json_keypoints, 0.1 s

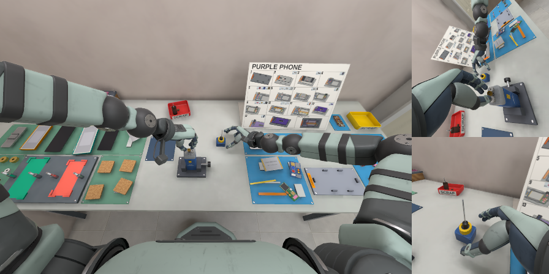R 519 -99 42, 0 70 -71, 100 -1 0, 74, tips 13 -2 104, 19 84 106, 5 85 105, -8 33 55. L 400 61 168, 0 0 -100, -53 85 0, 12, tips 13 -27 105, 20 -52 105, 6 -52 106, -8 -34 55. Base. Head 0 55. Camera 126 -1 622, 57 0 -82, 0 -100 0
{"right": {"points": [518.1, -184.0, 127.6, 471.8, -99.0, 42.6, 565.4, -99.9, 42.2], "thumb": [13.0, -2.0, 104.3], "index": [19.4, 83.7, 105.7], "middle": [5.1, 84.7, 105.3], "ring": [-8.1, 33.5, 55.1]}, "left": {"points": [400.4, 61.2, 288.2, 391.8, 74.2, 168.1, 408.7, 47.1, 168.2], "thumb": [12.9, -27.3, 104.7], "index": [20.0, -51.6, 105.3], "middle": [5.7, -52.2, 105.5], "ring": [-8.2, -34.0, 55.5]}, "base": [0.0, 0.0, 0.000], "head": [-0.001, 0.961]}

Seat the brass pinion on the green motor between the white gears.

{"right": {"points": [518.1, -183.6, 127.8, 481.0, -98.6, 42.8, 556.3, -99.4, 42.5], "thumb": [13.0, 6.2, 104.3], "index": [19.5, 73.3, 105.5], "middle": [5.1, 73.7, 105.3], "ring": [-8.1, 33.6, 54.5]}, "left": {"points": [399.4, 61.8, 278.4, 391.3, 74.5, 158.3, 408.6, 47.3, 158.6], "thumb": [13.1, -26.9, 104.4], "index": [19.9, -51.5, 105.3], "middle": [5.7, -52.5, 105.4], "ring": [-8.2, -34.0, 54.8]}, "head": [0.001, 0.960]}
